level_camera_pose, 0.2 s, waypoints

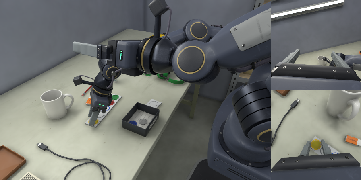R -176 494 530, -39 91 -10, -25 0 97, 37. L -85 162 410, -83 7 56, 55 29 78, 110. Camera 1269, -1 57 82, 100 2 0
R456623383461591490475500597037 L479541352417507556555529578110

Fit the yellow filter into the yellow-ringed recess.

R458615383454588488475500597077
